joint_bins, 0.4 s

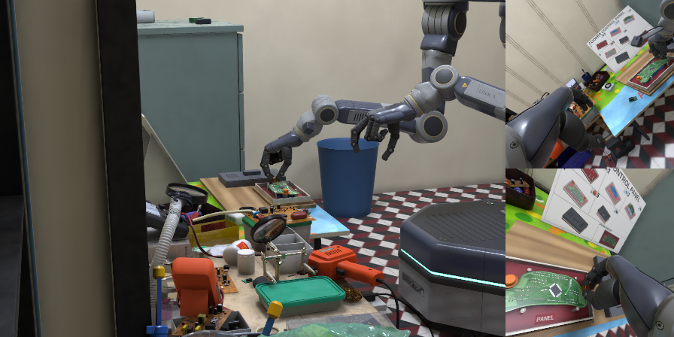R joints -33 21 38 81 -30 -57 25, 578 -220 373, 12 -6 -99, 90 -42 13, 3, tips 15 38 123, 23 57 125, 6 56 125, -10 43 56, -22 42 51. L joints 79 42 -111 129 4 -64 44, 430 132 508, 30 -7 -95, -93 20 -31, 57, tips 15 -10 124, 23 -83 125, 6 -83 125, -10 -41 66, -21 -39 59. Torso joints 168. Base. Camera 1129 1888 903, -22 -95 -23, -97 23 -2

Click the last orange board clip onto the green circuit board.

128 126 128 123 127 134 132 0 128 128 128 128 128 128 128 128 128 128 128 128 128 128 128 127 128 129 127 128 128 128 153 128 128 128 128 128 128 128 128 128 128 128 128 128 128 128 128 128 128 128
